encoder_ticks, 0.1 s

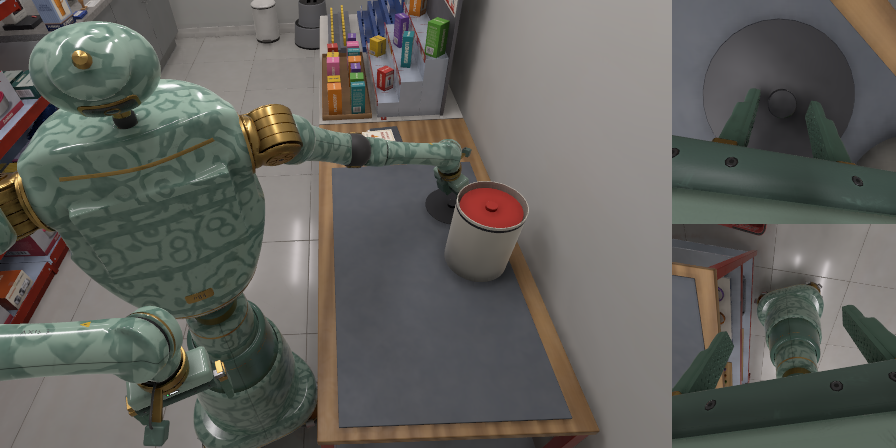R joints 111 17 -111 102 -100 86 -125, 408 -40 309, 0 0 -100, 0 -100 0, 110. L joints -31 42 66 47 60 -71 43, -38 817 55, -4 33 -94, 99 13 0, 47. Torso joints 451. Base. Camera 735 101 982, -64 25 -72, 39 92 -4
3314,2242,789,3213,910,3022,625,110,1696,2530,2804,2588,2734,1244,2537,47,451,0,0,2048

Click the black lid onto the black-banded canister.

3314,2241,789,3212,910,3022,624,110,1716,2537,2789,2547,2724,1277,2513,47,451,0,0,2048
